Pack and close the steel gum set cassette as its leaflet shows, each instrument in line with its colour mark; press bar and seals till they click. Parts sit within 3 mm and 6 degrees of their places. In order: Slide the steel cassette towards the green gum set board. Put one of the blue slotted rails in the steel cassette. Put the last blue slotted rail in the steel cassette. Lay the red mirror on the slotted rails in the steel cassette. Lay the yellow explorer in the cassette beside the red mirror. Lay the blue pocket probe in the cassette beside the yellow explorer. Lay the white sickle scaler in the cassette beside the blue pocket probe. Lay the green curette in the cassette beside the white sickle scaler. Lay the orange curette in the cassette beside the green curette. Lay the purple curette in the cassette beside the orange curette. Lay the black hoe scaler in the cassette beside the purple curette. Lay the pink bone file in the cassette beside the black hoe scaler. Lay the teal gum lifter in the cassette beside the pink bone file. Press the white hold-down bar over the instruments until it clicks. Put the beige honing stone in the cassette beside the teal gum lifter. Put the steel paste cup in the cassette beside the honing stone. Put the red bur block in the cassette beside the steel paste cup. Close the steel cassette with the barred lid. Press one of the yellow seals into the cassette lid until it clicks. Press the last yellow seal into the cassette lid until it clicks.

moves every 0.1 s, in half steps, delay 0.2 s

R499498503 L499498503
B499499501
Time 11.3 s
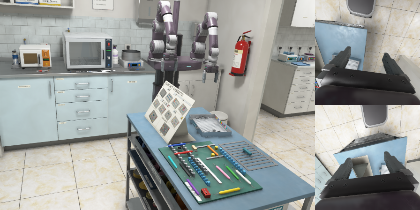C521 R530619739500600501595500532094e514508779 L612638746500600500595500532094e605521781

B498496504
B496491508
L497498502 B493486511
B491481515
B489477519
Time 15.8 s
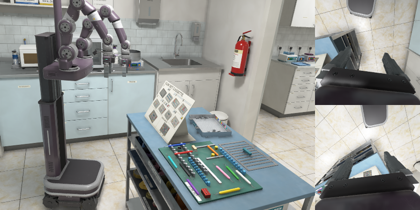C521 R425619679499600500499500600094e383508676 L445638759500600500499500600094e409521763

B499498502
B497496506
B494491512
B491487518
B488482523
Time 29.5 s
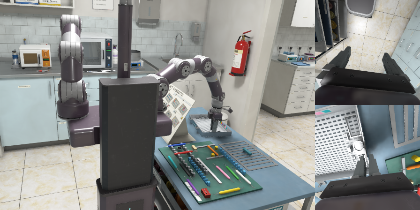C521 R602685623500600499519499402014e566574597 L397647593500600500408500462094e406530558

R498510497
R499504498
hold
hold
R499496498500500500486
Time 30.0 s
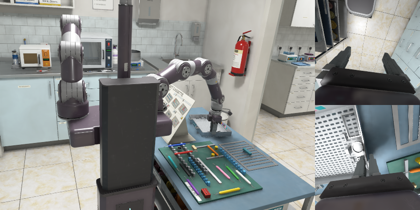C521 R602687623500600499519499402014e566576597 L397647593500600500408500462094e406530558

hold
hold
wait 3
R498498489
R497498481
R495498470
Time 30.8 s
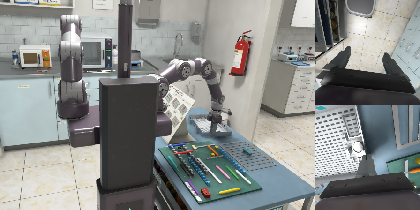C521 R602687623500600499520499402003e566575597 L397647593500600500408500462094e406530558

R494498466
R493498464
R493498464
R491496465
R492496467
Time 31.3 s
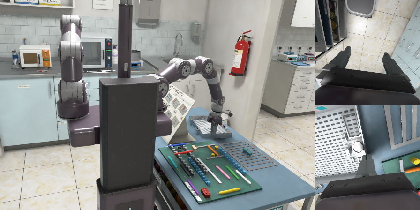C521 R601687616501600500519500402003e567573594 L397647593500600500408500462094e406530558

R494496473
R496496479
R496496486
hold
hold
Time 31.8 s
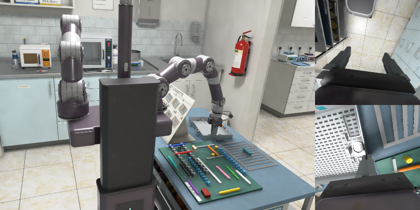C521 R600687612501600499519499402003e568571591 L397647593500600500408500462094e406530558

hold
R497496495498500501515
R497496495498500501510
hold
hold
R501492497
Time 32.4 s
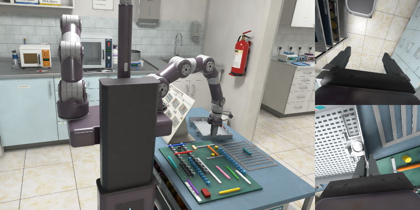C521 R600686612500600499519499402013e568571591 L397647593500600500408500462094e406530558

R501478497
R499462496500504500500
R497454492501512502500
R499454484503520501500
R502456477503528501500
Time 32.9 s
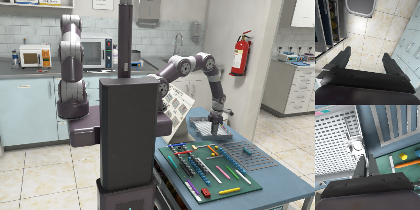C521 R600680611500600499515499401013e566565590 L397647593500600500408500462094e406530558

R502462467501536502540
R502470460501538502540
R505476456500536500540
R505482453500536500540
R503486450501536502530
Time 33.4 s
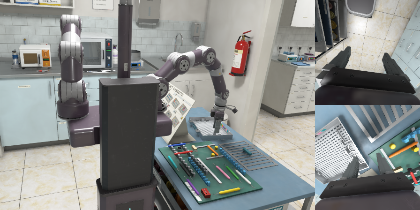C521 R601671603500600501485501401064e566557583 L397647593500600500408500462094e406530558

R505490449501536502500
R505494449501536502500
R506496451501536502500
R503498450501536502500
R503498450501536502500
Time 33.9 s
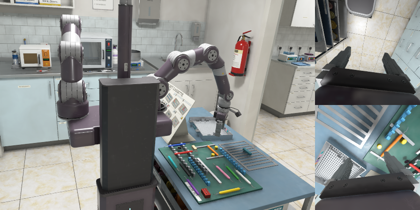C521 R603669590499600502452501412094e568554575 L397647593500600500408500462094e406530558

R503498450499536503500
R505500449498536501500
R505504449500536500500
R504504452501536502500
R504506452501536502500
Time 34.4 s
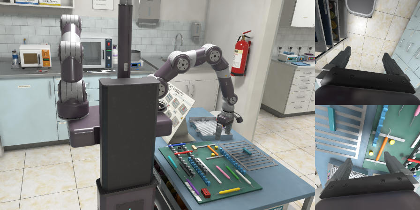C521 R605670576499600503424501435094e570553566 L397647593500600500408500462094e406530558

R504510452501536502500
R504512455499532503500
R504514462498528501500
R501520473500520500500
R500524481
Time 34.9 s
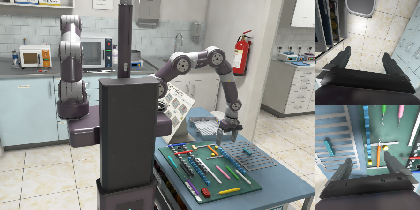C521 R606673565498600504408500461094e573555559 L397647593500600500408500462094e406530558

R500518488
R498508494
hold
hold
hold
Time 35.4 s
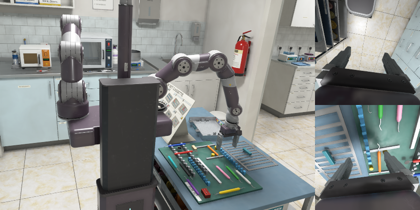C521 R606677563498600505407500462094e574558557 L397647593500600500408500462094e406530558

hold
hold
R498498501
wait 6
R497508502500502500460
R495518503500502500460
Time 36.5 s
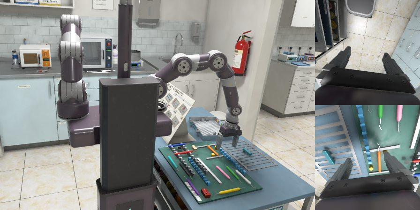C521 R606677563498600505407500463089e574558557 L397647593500600500408500462094e407530558

R493528504500500500460
R495532503500500500466
R496532501
R497528499
R497522499
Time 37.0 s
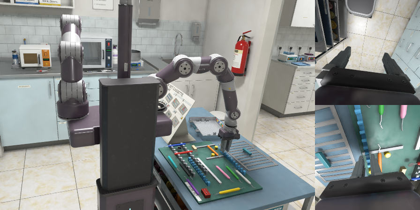C521 R605685564497600504407499463020e576564558 L397647593500600500408500462094e406530558

R498514501
R498506501
hold
hold
R499498498499500498480
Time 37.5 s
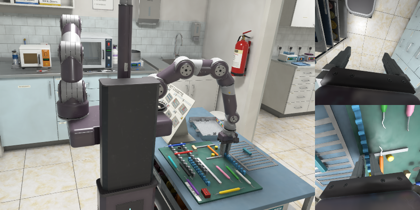C521 R605688564498600504407499463020e577568559 L397647593500600500408500462094e406530558

hold
hold
hold
R497498499
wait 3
R499482498
R499464498500502500500
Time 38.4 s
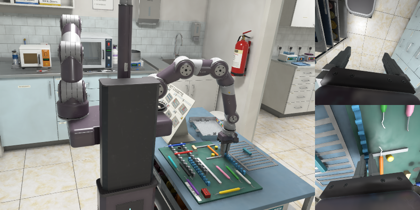C521 R605688564498600504407500463012e577567559 L397647593500600500408500462094e406530558

R500448500500506500500
R501442504500512500500
R505448508500524500500
R509460511500534500500
R513468516500538500500
